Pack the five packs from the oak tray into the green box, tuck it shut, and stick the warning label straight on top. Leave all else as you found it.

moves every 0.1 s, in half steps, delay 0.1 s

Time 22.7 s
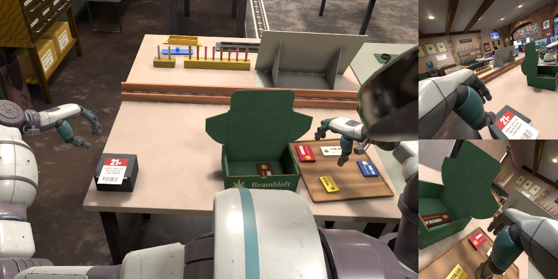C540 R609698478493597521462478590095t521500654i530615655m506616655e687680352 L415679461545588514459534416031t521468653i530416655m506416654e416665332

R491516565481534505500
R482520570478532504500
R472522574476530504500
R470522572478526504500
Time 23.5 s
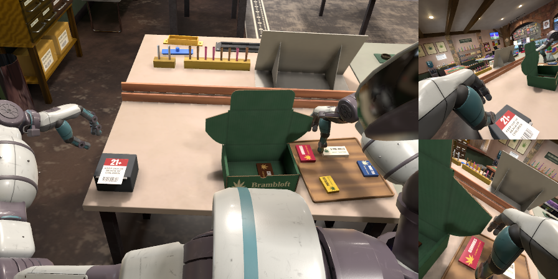C540 R602704499491600500494500600095t521500654i530615655m506616655e663679374 L414680461545588514459534416031t521468653i530416655m506416654e416665332

hold
hold
hold
hold
R496510499t500499500m500499500
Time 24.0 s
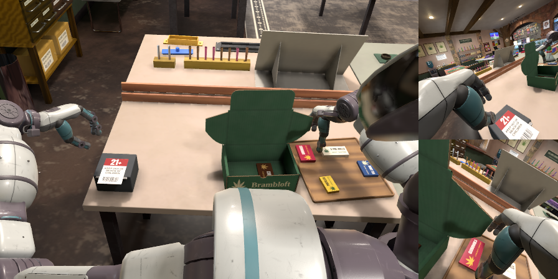C540 R602704499491600499494500600095t521500654i530615655m506616655e663679375 L414680461545588514459534416031t521468653i530416655m506416654e416665332

R491522497
R486544498t500503500i500497500m500498500
R482558499t500501500i499500500m500500499
R481564497i500499500m500499500e486516490
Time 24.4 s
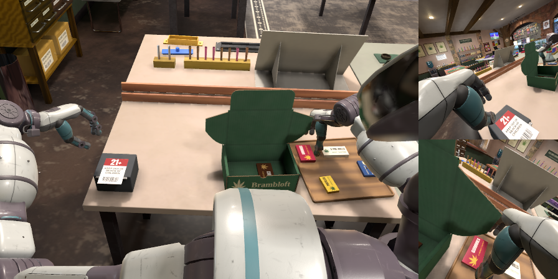C540 R600712499491600499494500600093t522501654i530614655m506615654e660682373 L415679461545588514459534416031t521468653i530416655m506416654e416665332

R486554498t500499499i500501500m500501500e490514492
R494538499e495508493
R498528498i500501500
hold
